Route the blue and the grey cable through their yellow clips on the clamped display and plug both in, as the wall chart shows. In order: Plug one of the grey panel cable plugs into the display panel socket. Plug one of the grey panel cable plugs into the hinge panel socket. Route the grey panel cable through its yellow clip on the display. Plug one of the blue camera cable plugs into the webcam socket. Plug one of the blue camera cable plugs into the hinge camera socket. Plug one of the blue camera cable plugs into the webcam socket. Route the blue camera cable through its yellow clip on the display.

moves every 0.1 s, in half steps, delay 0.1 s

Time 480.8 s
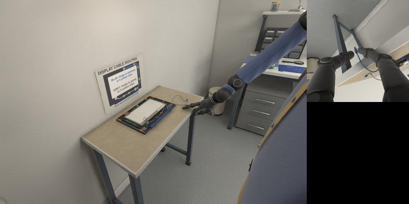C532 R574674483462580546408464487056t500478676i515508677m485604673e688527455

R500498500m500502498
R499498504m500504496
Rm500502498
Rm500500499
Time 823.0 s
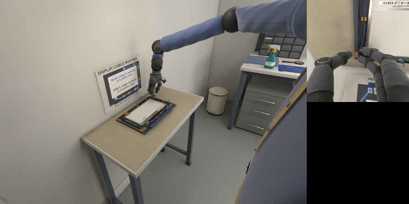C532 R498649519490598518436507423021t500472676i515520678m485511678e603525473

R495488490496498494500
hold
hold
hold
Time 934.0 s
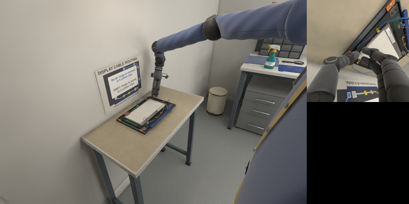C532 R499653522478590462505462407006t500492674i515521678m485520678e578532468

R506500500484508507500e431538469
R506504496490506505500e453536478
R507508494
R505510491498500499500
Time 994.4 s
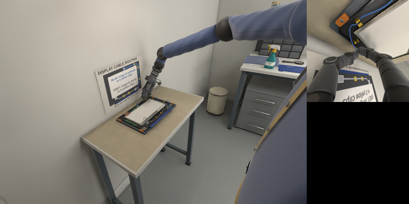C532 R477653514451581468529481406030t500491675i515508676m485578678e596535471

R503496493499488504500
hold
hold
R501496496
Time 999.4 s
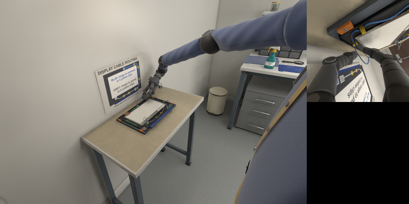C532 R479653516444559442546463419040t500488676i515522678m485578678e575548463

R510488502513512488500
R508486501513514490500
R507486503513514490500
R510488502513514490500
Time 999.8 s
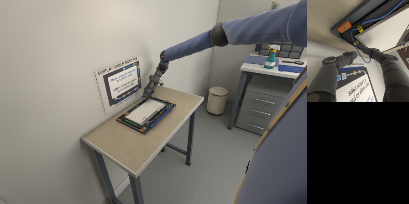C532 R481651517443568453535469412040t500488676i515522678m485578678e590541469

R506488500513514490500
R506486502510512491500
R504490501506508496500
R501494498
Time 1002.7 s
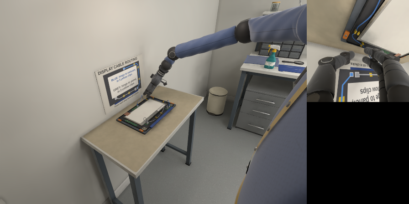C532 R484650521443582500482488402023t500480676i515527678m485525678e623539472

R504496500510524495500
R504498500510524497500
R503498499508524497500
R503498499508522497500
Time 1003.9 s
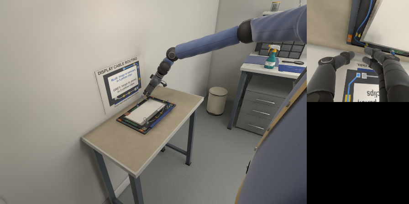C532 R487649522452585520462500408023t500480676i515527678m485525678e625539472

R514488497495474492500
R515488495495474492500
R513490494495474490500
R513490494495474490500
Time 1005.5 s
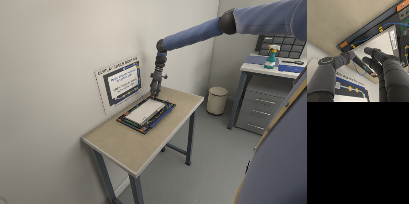C532 R495649516473594479529487405023t500480676i515527678m485525678e601527473

R500498496500502500500
R501494481502512505500
R503490465505522508500
R507488455506526511500
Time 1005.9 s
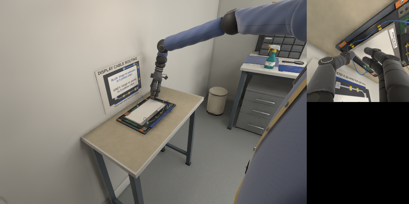C532 R495649514471594481523488403023t500480676i515527678m485525678e604527473

R503488454505528510500
R500488455505528510500
R498488456505528510500
R500490455506528513500
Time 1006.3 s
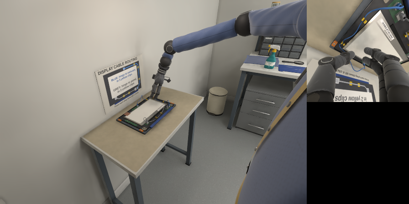C532 R495647506462592493504494400023t500480676i515527678m485525678e621530473

R502490456506528513500
R505490455505526510500
R504490452505526510500e539512494
R503494448505528510500e539508494
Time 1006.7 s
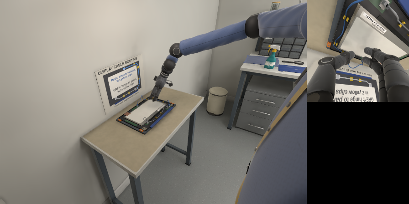C532 R496646498455589505485498401023t500480676i515527678m485525678e633533472

R505496444506528513500
R505496442506526511500
R508498441505526510500
R505498442505528510500
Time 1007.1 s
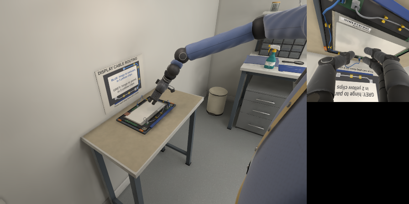C532 R496645487450585518466500406023t500480676i515527678m485525678e641535471

R506500440506528511500
R507500438506526511500
R506500445505524510500
R504498463504516506500
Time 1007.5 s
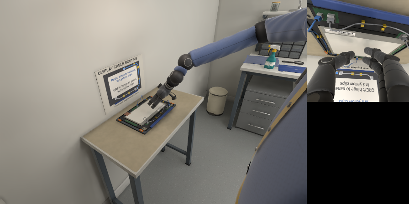C532 R498645476449580531448500415023t500480676i515527678m485525678e644540469

hold
hold
hold
R519484490497500497500
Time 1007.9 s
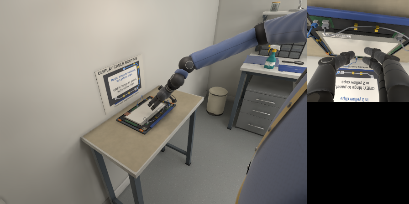C532 R498646473449579535443500418023t500480676i515527678m485525678e643542469

R535474481496500494500e522478500
R545470477495500492500e525470501
R544478476495500492500
R528486483
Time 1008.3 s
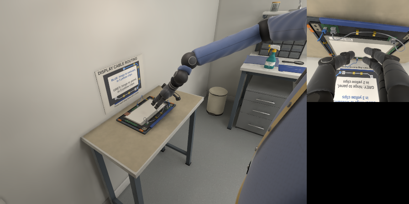C532 R506641469453582532443500418023t500480676i515527678m485525678e648537469

hold
hold
hold
Rt500488500i500492500m500494500
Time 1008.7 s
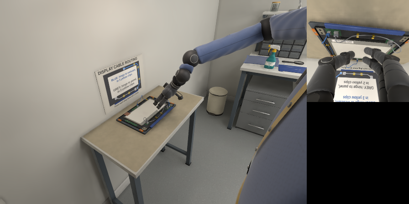C532 R507641468454583532443500418023t500480676i515527678m485525678e649536469

Rt500481500
Rt500480500
Rt500485500
hold
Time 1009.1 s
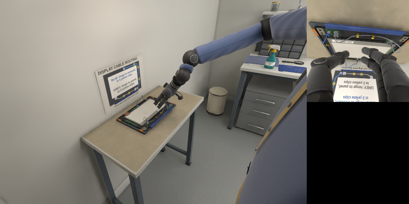C532 R508641468454583532443500418035t500461677i515519678m485519678e649536469

hold
hold
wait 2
R501496498502488494500
R500498500506474490500
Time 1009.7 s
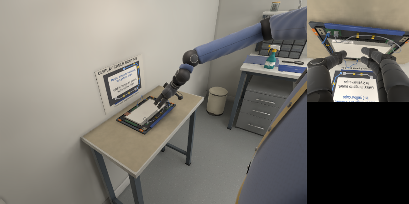C532 R507641468454583532443500418040t500456677i515519678m485519678e648536469

R498500499507466488500
R498500499507466488500
R498498499509468488500
R498498499509468488500
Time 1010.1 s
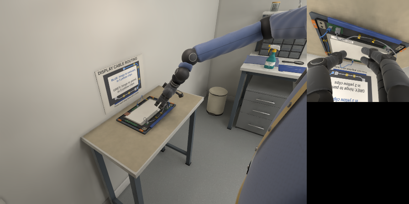C532 R507641468454585526462508408040t500456677i515519678m485519678e648535469

R498500499507466488500
R497500501507466488500e490488505
R497498501507468488500
R496498499507468488500
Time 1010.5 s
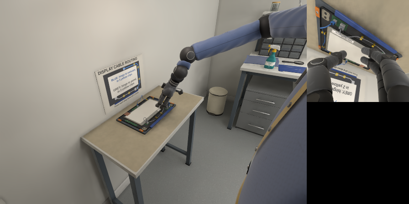C532 R507642469456588520487515402040t500456677i515519678m485519678e646533470

R498500499507468488500
R498500499509468488500
R498498499509468488500
R498500499507466488500
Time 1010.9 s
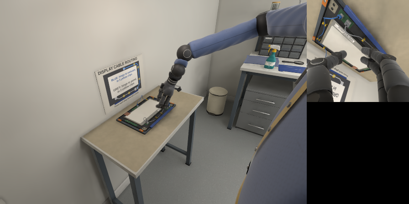C532 R507643469460590514511520403040t500456677i515519678m485519678e643531471

R496498499507466488500e470486506
R498500499507468488500
R498502499509468488500
R498504499507468488500
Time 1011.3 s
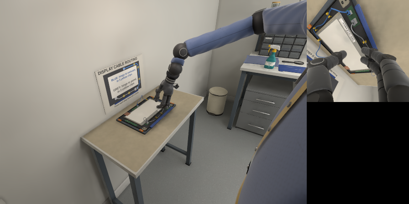C532 R506643469465593510536523410040t500456677i515519678m485519678e638528472

R497508501508468486500
R497512501508468486500
R496518500509468488500
R496518500509468488500
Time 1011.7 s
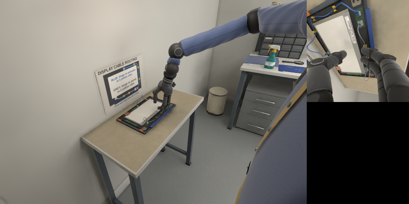C532 R506646470472596507561523424040t500456677i515519678m485519678e629527473

R497520501509468488500
R497518501507470488500e463496503
R497510501505480491500e473494503
hold
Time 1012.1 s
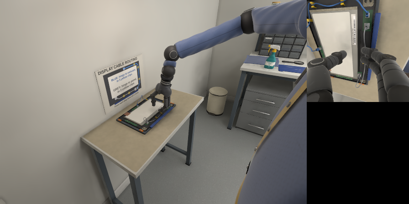C532 R505651471478597506576521439040t500456677i515519678m485519678e624527474

hold
hold
R501502496503498497500
R500508496506496496500
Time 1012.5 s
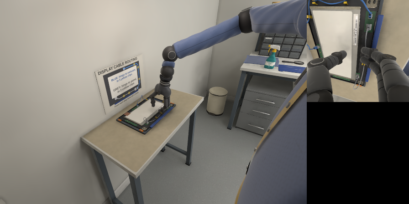C532 R505651471479598507579521442040t500456677i515519678m485519678e622526474

R497510497508494495500
R498510495508494495500
R500508496
R501508496
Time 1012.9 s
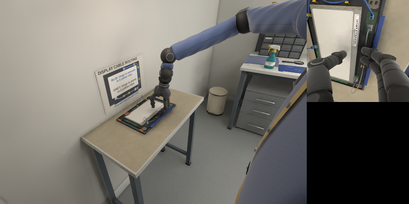C532 R505653471482598511582521446040t500456677i515519678m485519678e618527474

R501506498503500499500
R499506497
R499506497
R500506496
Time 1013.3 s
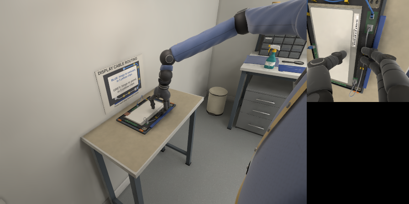C532 R505655471483598512582521447040t500456677i515519678m485519678e617528474

R500502496
R501498498503500499500
R501498498
R499498497500500500500
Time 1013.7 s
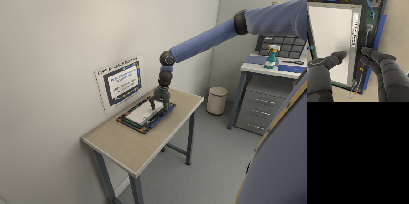C532 R505657471483598513582521447040t500456677i515518678m485519678e616528474

hold
hold
R503496499489498506500
R506494502477498515500
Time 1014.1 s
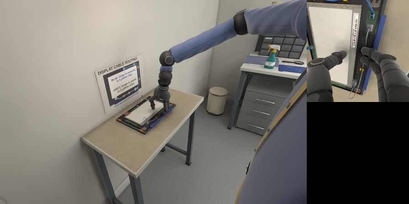C532 R505657470483598512582521447040t500456677i515518678m485518678e618529474

R510494508473496520500
R508494507473496520500
R506494507474496518500
R506494507476496517500
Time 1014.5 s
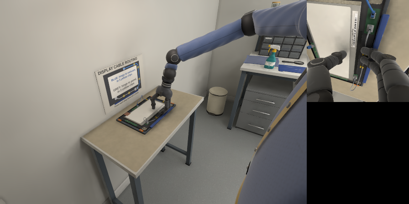C532 R506656472471596493581520445040t500456677i515517678m485518678e630531473

R505496508481498516500
R510496508485498511500e527506496
R510496508491498507500e516500498
R506496507494500504500
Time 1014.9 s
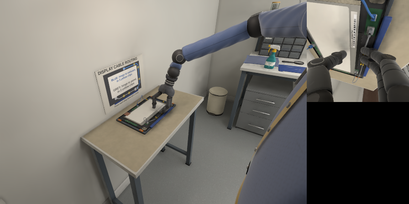C532 R507655473464591482580520444040t500456677i515517678m485518678e635532472

R505498504497500503500
R505498504
R505498504
R505498504
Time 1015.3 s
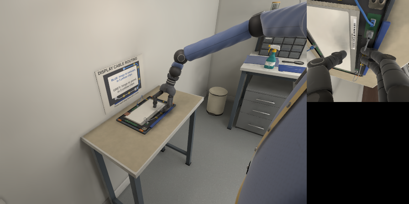C532 R508655475462590479580521443040t500456677i515518678m485518678e637532472

hold
hold
hold
R500494496
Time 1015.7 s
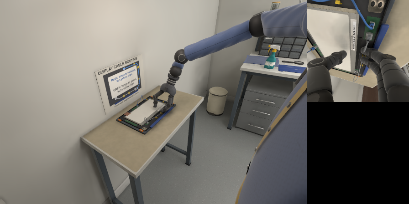C532 R509655475462590479580521443040t500456677i515518678m485518678e638532472

R498490495
R497484492503502499500
R495482492503502497500
R494480489506502496500
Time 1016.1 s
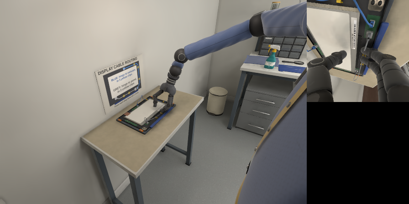C532 R508654475462590480579521443040t500456677i515518678m485518678e638531472

R490478487508502495500
R486476486511502494500
R484476487512502492500
R488484491509502493500
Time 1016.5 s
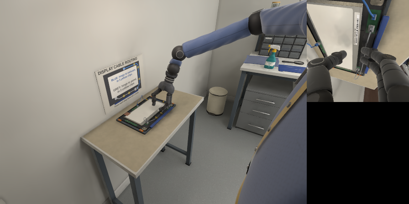C532 R506650473465593486580521443040t500456677i515518678m485518678e636529472

hold
hold
hold
R498496493497514501500
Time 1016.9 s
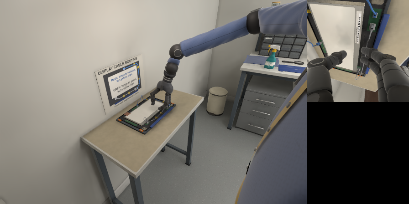C532 R505649473467594489580521443040t500456677i515518678m485518678e633528473

R497494490494528504500
R496494488493534506500
R495492490493534506500
R495494490493534506500
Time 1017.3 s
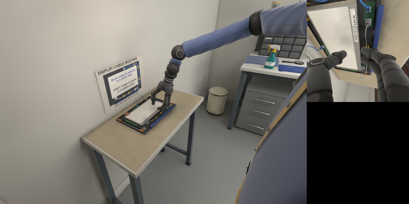C532 R504648471463593492567521428040t500456677i515518678m485518678e636530472

R495494490495534507500e521510495
R495494490495536507500e521508495
R498494489493536506500e521510495
R500494489493534506500e521512495
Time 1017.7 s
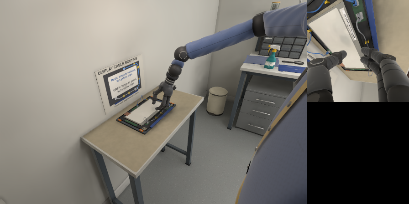C532 R503647470458591499545520413040t500456677i515518678m485518678e640532471

R499492491493534508500e519512495
R498492493493534506500
R499492491493534506500
R501494492495534507500
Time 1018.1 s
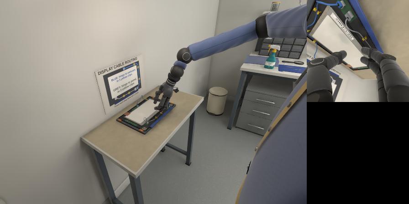C532 R503646469454589506519516403040t500456677i515518678m485518678e644534470

R503494493495534507500
R501492492493534506500
R501492492493534506500
R501494492493534506500
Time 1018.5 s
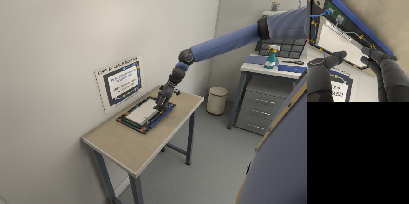C532 R503645468453587513496512401040t500456677i515518678m485518678e646536470

R501494492495534507500e503504499
R499492491495534507500
R499492491493534506500
R500494494493534506500
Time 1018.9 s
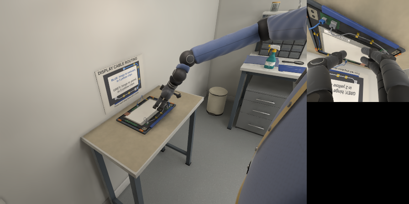C532 R503645467453586521472507404040t500456677i515518678m485518678e646537469

R500494494493534506500
R501492492494534504500
R499492491494532504500
R498494493497520503500
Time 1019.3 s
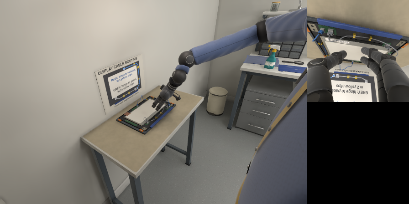C532 R504644466455585528449501414040t500456677i515518678m485518678e644539469

hold
hold
hold
R511468494t500504500i500521500m500520500
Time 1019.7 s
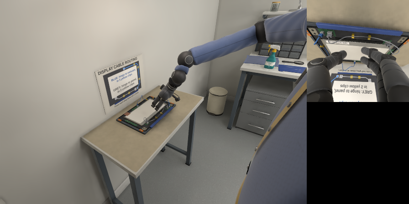C532 R504644466456585530444500417040t500456677i515518678m485518678e643540469

R523438490t500495500i500529500m500529500e528468500
R537428487502500501500t500486500i500534499m500532500e544462498
R549438485503502503500t500477500i500531499m500532500e555466491
R558448484503502503500t500475500i500530500m500530500e572476487
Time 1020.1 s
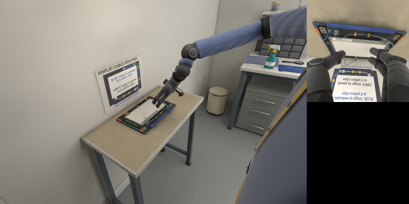C532 R509633465455584530444500417076t500449677i515547678m485547678e648535469

R564452484502500505500t500476500i500526500m500530500e583476479
R567458483504498506500t500472500i500528500m500526500
R565462482504500506500i500516500m500520499
R542474486i500512499
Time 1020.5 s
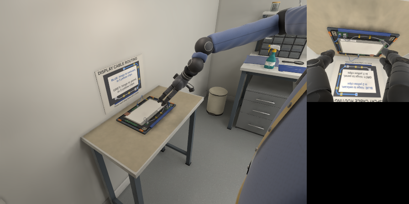C532 R523624462452581533443500418145t500416678i515583679m485583679e663529466

R516490491t500496499i500505499
hold
hold
hold
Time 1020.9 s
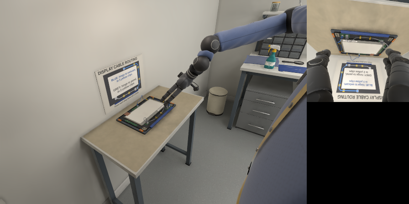C532 R526622461452581533443500418153t500408677i515590678m485590678e670528463

hold
R503494497
hold
hold
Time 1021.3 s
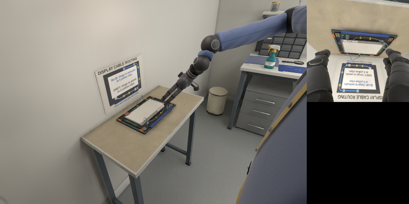C532 R527621461452581533443500418153t500408676i515591678m485590678e670528463

R499498497
hold
hold
hold
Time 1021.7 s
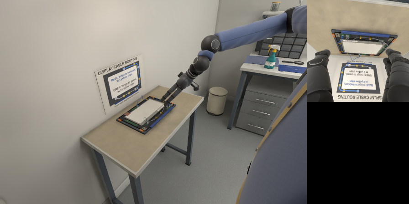C532 R526622461452581533443500418153t500408676i515591678m485590678e670528463

hold
hold
hold
hold
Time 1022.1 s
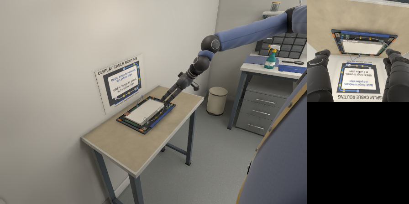C532 R526622461452581533443500418153t500408676i515591678m485590678e670528463

hold
